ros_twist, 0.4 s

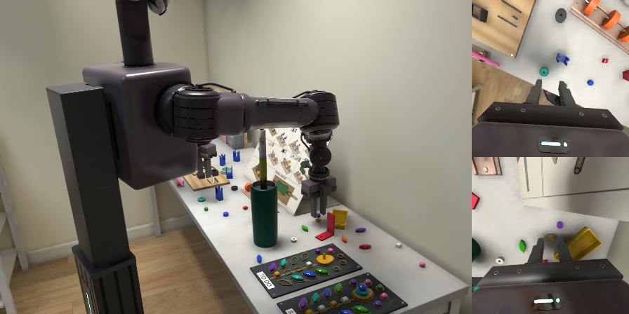R 568 -124 838, 0 0 -100, 98 -18 0, 26. L 378 277 918, 0 0 -100, 15 -99 0, 34. Base. Camera -333 -903 1460, 56 76 -33, 79 -60 -5

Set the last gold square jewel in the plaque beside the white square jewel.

right_twist: {linear: {x: 0.001, y: -0.003, z: -0.042}, angular: {x: 0.00, y: 0.00, z: -0.05}}
right_gripper: {position: 0.000}
left_twist: {linear: {x: 0.000, y: 0.000, z: 0.000}, angular: {x: 0.00, y: 0.00, z: 0.00}}
left_gripper: {position: 0.034}
cmd_vel: {linear: {x: 0.000, y: 0.000}, angular: {z: 0.000}}
